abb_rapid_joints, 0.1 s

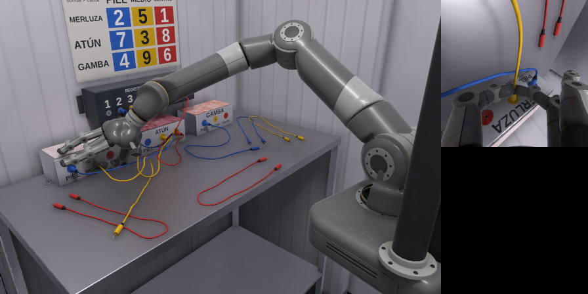R joints 8 55 58 86 -45 27 -49, 692 465 41, 30 63 -72, -15 77 62, 0, tips 0 -13 158, 30 105 172, 0 10 160, -30 97 175. Torso joints 681. Base. Camera -266 682 475, 76 -52 -39, -57 -82 -2
MoveAbsJ [7.9,55.4,58.0,85.5,-45.4,27.1,-49.0], vmax, fine, tool0;
g_MoveTo 0.0;
Set_thumb [0.0,-13.1,157.5];
Set_index [30.3,105.1,172.1];
Set_middle [0.0,9.7,159.9];
Set_ring [-30.3,97.2,175.1];
Set_torso [680.5];
Set_base [0.0,0.0,0.0];

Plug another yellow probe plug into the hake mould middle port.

MoveAbsJ [7.8,55.3,57.9,85.5,-45.4,27.0,-48.9], vmax, fine, tool0;
g_MoveTo 10.8;
Set_thumb [0.0,-21.1,158.5];
Set_index [30.3,121.4,160.3];
Set_middle [0.0,18.7,159.9];
Set_ring [-30.3,119.1,161.1];
Set_base [0.2,0.0,0.0];
